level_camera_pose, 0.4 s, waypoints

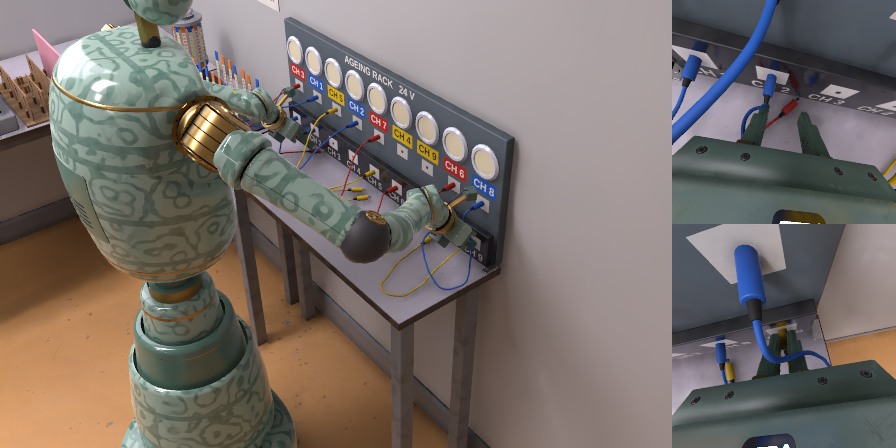R 244 1089 1353, 52 77 36, 56 0 -83, 11. L -145 1103 1853, 53 77 37, 58 0 -82, 41. Base. Camera 1149, -3 60 80, 100 5 0
R561772588552577536556500417011 L464776713553577537558500418041 B500500500

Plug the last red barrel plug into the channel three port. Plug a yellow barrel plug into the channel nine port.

R561772588553577536556501417000 L464776713553576537557500418041 B500500501
